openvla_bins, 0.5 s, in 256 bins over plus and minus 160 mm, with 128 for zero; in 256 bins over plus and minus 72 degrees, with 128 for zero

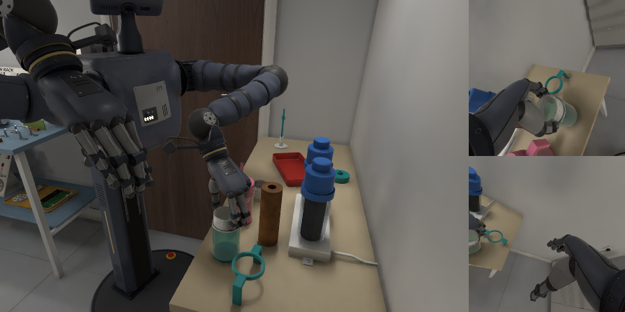R -168 19 401, -1 91 42, 86 23 -46, 96, tips 15 -12 123, 21 106 124, 4 106 125, -13 107 122, -28 104 102. L -18 141 665, -1 90 43, -65 -33 69, 53, tips 15 -12 124, 24 -81 125, 6 -80 125, -10 -43 56, -22 -42 51. Base. Camera 524, 1 -91 -42

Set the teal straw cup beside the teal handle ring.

128 128 128 128 128 128 255 128 128 128 128 128 128 128 128 128 128 128 128 128 128 128 128 129 128 128 128 128 159 127 143 130 129 119 129 128 119 129 128 128 128 128 128 128 128 128 128
